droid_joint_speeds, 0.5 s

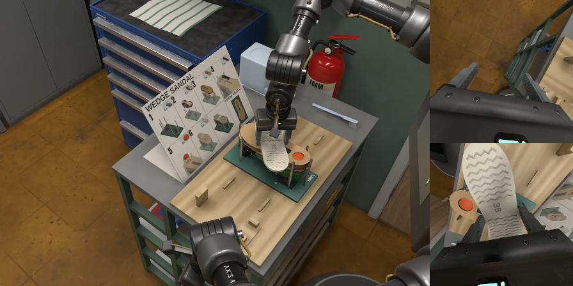R joints 104 20 -126 113 -59 -1 -111, 470 -191 197, 2 -5 -100, 94 34 1, 75. L joints 87 41 -109 103 -56 -26 -39, 580 271 167, 39 -4 -92, -11 -99 0, 98. Torso joints 878. Base. Camera 390 642 1096, 20 -64 -74, -96 -30 0

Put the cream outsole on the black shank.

[-0.03, 0.19, 0.03, 0.12, 0.00, -0.13, -1.37, 0.41, 0.00, 0.00, 0.00, 0.00, 0.01, 0.00, -0.01, 0.11, 0.001, 0.000, 0.000, 0.000]
